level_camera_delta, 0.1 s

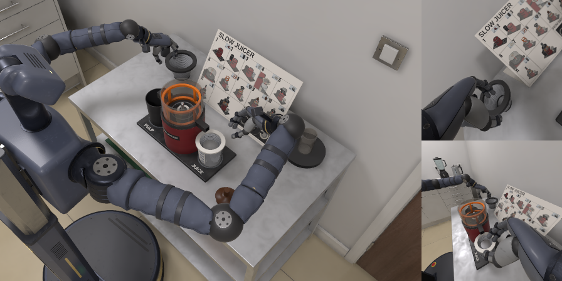R 81 953 750, -64 77 -2, -3 0 100, 26, tips 15 26 124, 24 67 126, 6 67 125, -10 40 66, -21 39 60. L -175 1096 1239, 11 99 6, -88 13 -46, 47, tips 15 -16 124, 23 -77 125, 6 -78 125, -10 -40 66, -22 -39 60. Base. Camera 1245, 1 80 60, 100 -1 0

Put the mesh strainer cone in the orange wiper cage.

R500500500500500500501t500500500i500500500r500500500l500501499 L496516522500497499501t500500500i501500500m500500500r500501500l500500500 B500500500
